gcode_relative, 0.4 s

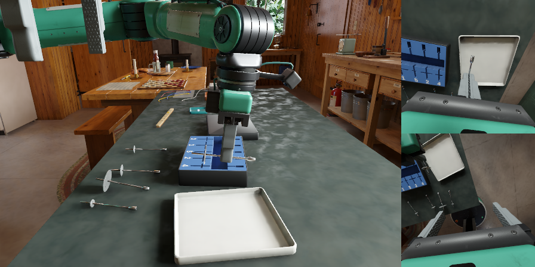R 531 -92 302, 0 0 -100, 0 -100 0, 110. L 697 66 107, -12 0 -99, 8 -100 -1, 2. Camera 731 -383 307, -17 93 -33, 99 17 -3

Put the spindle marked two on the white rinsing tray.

T1 G91 G1 X-0.1 Y-1.0 Z-0.1
T2 G91 G1 X9.0 Y-47.6 Z-50.6 A-0.3 B2.2 C0.0 S0.0
